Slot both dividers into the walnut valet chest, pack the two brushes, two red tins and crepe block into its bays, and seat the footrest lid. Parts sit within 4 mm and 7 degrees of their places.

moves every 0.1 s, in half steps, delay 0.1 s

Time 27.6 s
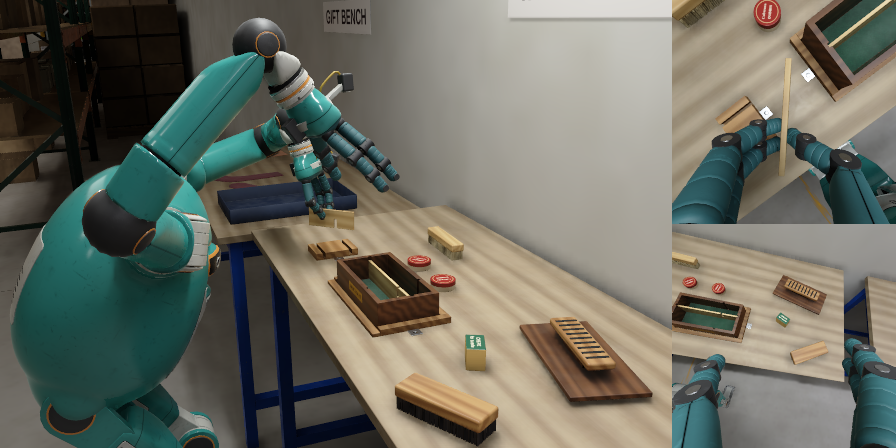C517 R503554492555582516547486413126t500425646i512574647m488574647e423560463 L487611631527596494469503405000t500509644i512492646m488493646e451578702

L509498464502462499500e522456458
L506500464502462499500e525468456
L506500464502462499500e525474453
L506500464500462500500e517460454
L507500465500462500500e516462450
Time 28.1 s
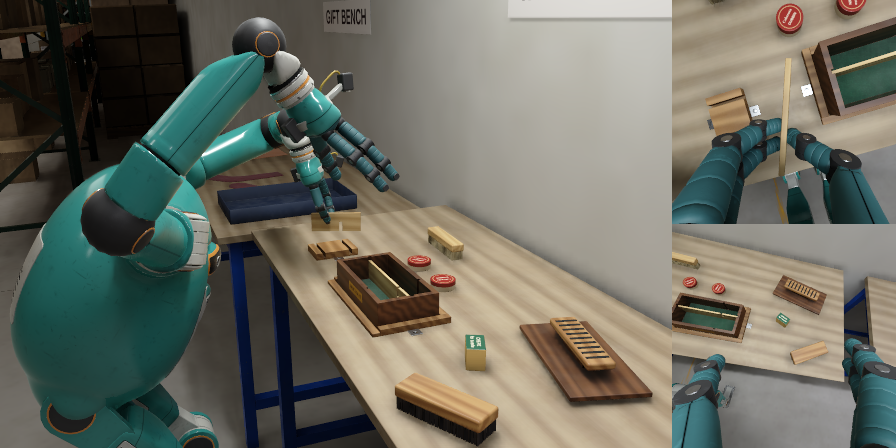C517 R503554492555582516547486413126t500425646i512574647m488574647e423560463 L490611622527596505504505400000t500509644i512492646m488493646e457568690

L506498464500464497500e518472449
L508500463500464497500e514466446
L507502465502462499500e511466446
L507500465500462500500e513476445
L507500465500464500500e513484445
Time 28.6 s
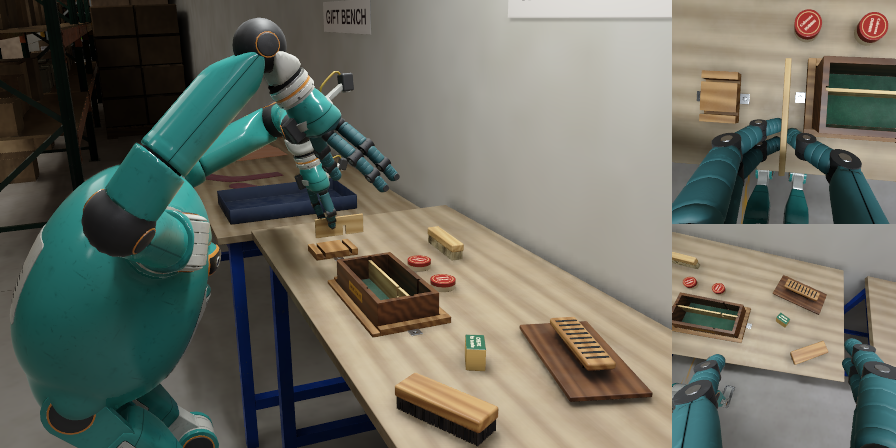C517 R503554492555582516547486413126t500425646i512574647m488574647e423560463 L492611612524596516538506408000t500509644i512492646m488493646e461560675

L507502465502466499500t500476486i500522488m500522488e508480445
L507504468502468499500e503476449
L506508477499474498500e502484462
L503514483500482500500e503494473
Le504502485
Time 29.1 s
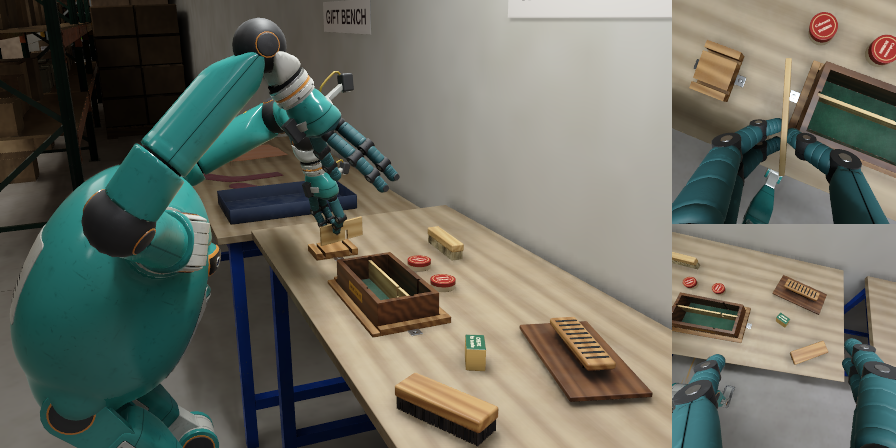C517 R503554492555582516547486413126t500425646i512574647m488574647e423560463 L493613605519595523561506421000t500509645i512492646m488493646e462556664

L500502497500498500500
hold
hold
B502499496
B508497483
B517494466
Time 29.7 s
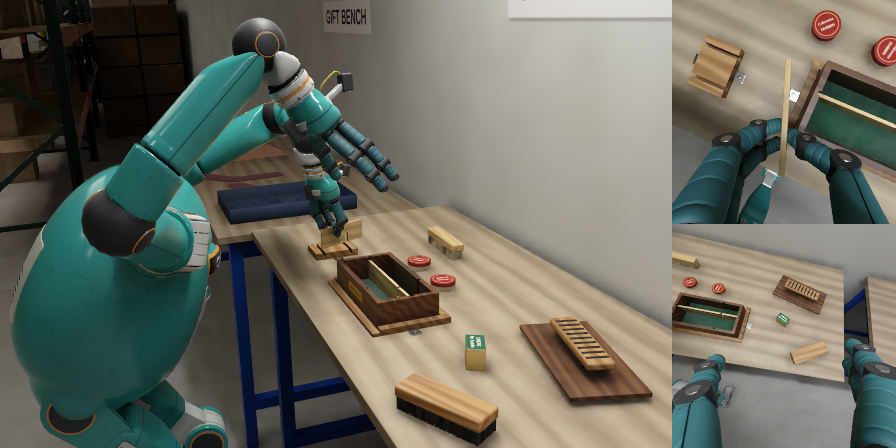C517 R502554491555582516546486412126t500425646i512574647m488574647e422560462 L494613604520595523561506421000t500509645i512492646m488493646e465556662

B524490450
B529487439
B532486434
B531487435
B528489442
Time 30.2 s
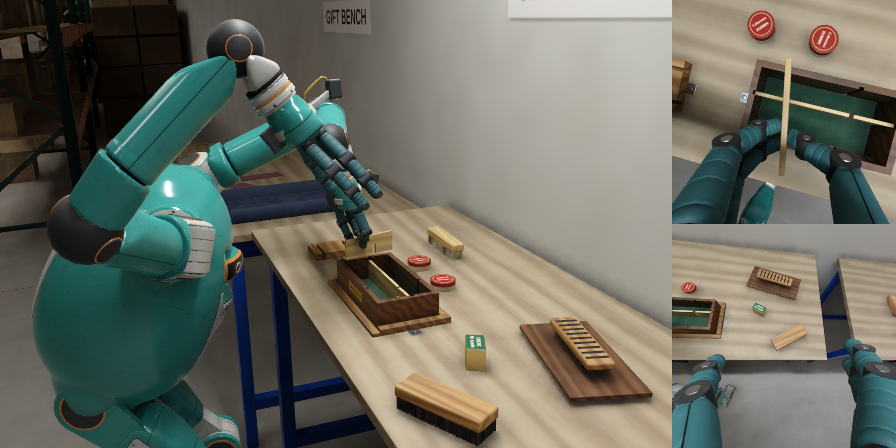C517 R496554466558582504527486405126t500425646i512574647m488574647e409560454 L511613578524595518544506410000t500509645i512492646m488493646e496556639

B522491454
L498500501 B514494470
B506498487
hold
hold
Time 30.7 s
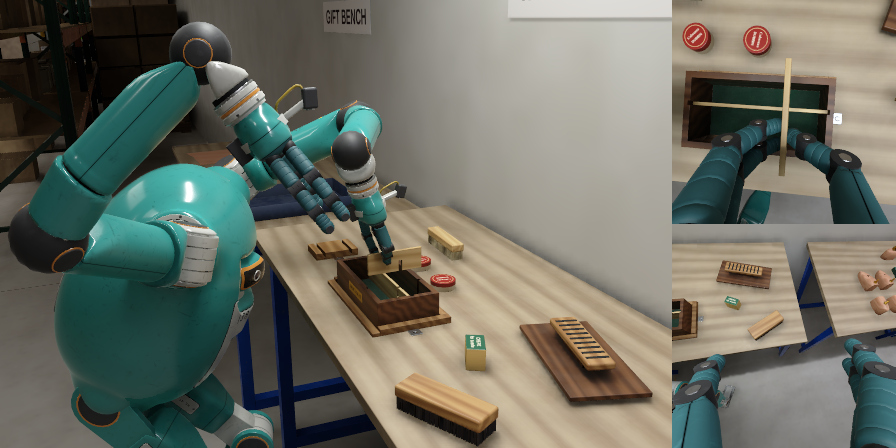C517 R490554452558582497515486402126t500425646i512574647m488574647e404560451 L518613561526595515532507406000t500509645i512492646m488493646e508556627

hold
hold
hold
hold
hold
